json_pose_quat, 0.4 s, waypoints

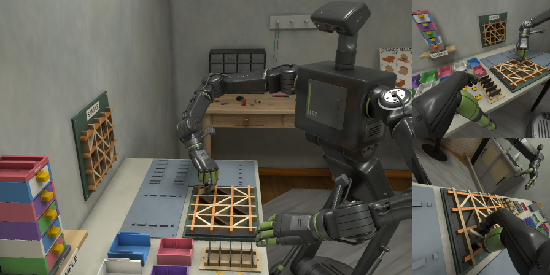R 456 -188 45, 5 4 -100, -11 99 4, 3, tips 15 37 124, 24 55 126, 6 55 125, -9 36 62, -21 40 53. L 533 271 146, -26 -46 -85, -70 70 -16, 96, tips 15 12 123, 21 -106 124, 4 -106 125, -13 -107 122, -28 -104 102. Base. Camera 1103 816 731, -50 -78 -38, -84 54 -2
{"right": {"position": [0.456, -0.188, 0.045], "rotation": [0.024, -0.052, 0.998, 0.020], "gripper": 0.003, "thumb": [0.015, 0.037, 0.124], "index": [0.024, 0.055, 0.126], "middle": [0.006, 0.055, 0.125], "ring": [-0.009, 0.036, 0.062], "little": [-0.021, 0.040, 0.053]}, "left": {"position": [0.533, 0.271, 0.146], "rotation": [0.215, 0.349, -0.895, 0.175], "gripper": 0.096, "thumb": [0.015, 0.012, 0.123], "index": [0.021, -0.106, 0.124], "middle": [0.004, -0.106, 0.125], "ring": [-0.013, -0.107, 0.122], "little": [-0.028, -0.104, 0.102]}, "base": [0.000, 0.000, 0.000]}

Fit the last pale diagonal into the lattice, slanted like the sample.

{"right": {"position": [0.457, -0.187, 0.035], "rotation": [0.001, -0.052, 0.998, 0.018], "gripper": 0.000, "thumb": [0.017, 0.053, 0.118], "index": [0.022, 0.046, 0.122], "middle": [0.005, 0.047, 0.121], "ring": [-0.010, 0.036, 0.062]}}
